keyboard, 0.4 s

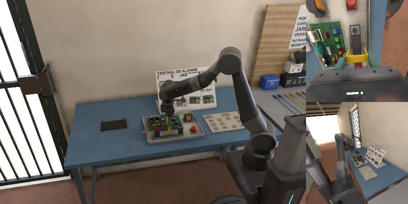R 65 836 1128, 1 100 0, 17 0 -99, 59. Base. Camera 1771, -2 53 85, 100 3 0

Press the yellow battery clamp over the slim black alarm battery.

> a2 f33 x10
